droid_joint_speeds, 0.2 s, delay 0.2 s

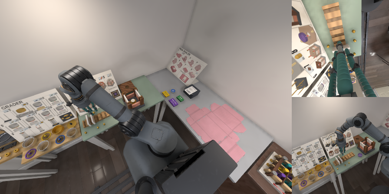R joints -37 6 46 90 -15 52 79, 546 304 127, 0 -1 -100, -87 -49 1, 33. Torso joints 875. Base. Camera 3 131 839, 50 -31 -81, -52 -85 0

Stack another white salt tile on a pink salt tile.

[-0.04, -0.04, 0.27, -0.24, 0.01, -0.03, 0.09, 0.74, 0.000, 0.000, 0.000, 0.00]
